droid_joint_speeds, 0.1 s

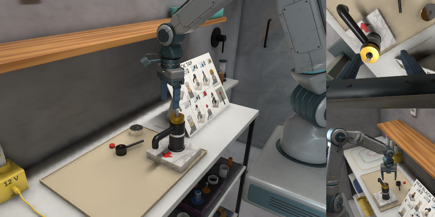R joints -48 22 -42 113 19 52 115, 489 98 1021, 0 0 -100, 87 -49 0, 79. Torso joints 538. Base. Camera 38 789 1378, 52 -74 -43, -82 -57 0

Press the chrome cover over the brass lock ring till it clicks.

[0.50, 0.63, 0.29, -0.53, 0.34, -0.03, -0.43, 0.28, 0.001, 0.000, 0.000, 0.00]
